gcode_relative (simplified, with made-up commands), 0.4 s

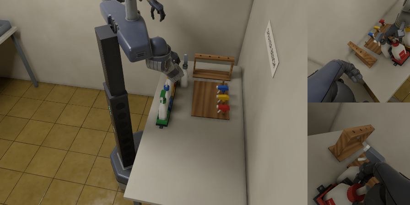R 366 193 198, 0 0 -100, 96 -29 0, 33, tips 7 23 124, 26 69 125, 6 72 126, -10 43 56, -22 42 51. L 381 499 414, 0 0 -100, -65 76 0, 49, tips 15 -15 124, 23 -78 126, 6 -79 125, -10 -40 66, -22 -40 59. Base. Camera -326 -1173 1331, 26 66 -71, 92 -39 -3

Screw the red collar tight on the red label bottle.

T1 G91 G1 X-0.6 Y-0.4 Z0.9 A0.0 B0.0 C0.0 S50.7
T1 M100 (thumb) 3.7 -10.1 0.1
T1 M100 (index) -0.9 9.6 0.2
T1 M100 (middle) 0.0 7.3 0.2
T1 M100 (ring) 0.3 -0.4 2.6
T1 M100 (little) -0.4 -1.0 2.9
T2 G91 G1 X0.0 Y0.0 Z0.0 A0.0 B0.0 C0.0 S49.1
